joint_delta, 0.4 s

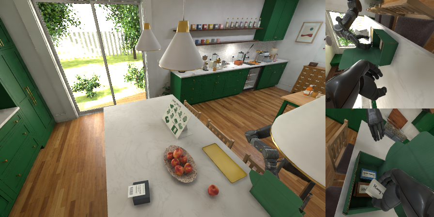R joints 54 36 -43 94 64 -76 -4, 532 -152 110, -1 0 -100, 71 70 0, 43, tips 15 18 124, 21 76 126, 4 75 125, -13 74 122, -28 71 109. L joints 57 32 -43 74 90 -61 -103, 627 135 124, 69 -21 -69, 30 95 0, 31, tips 15 -24 125, 21 -70 126, 4 -70 125, -13 -70 122, -27 -72 109. Torso joints 380. Base. Camera 1397 -211 1042, -53 -66 -53, -77 63 -1

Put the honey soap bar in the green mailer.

R566386467341574491296486t500521495i500487498m500493499r500497499l500500500 L500500500501500500500500t500500500m500500500r500500500l500500500 B500500500
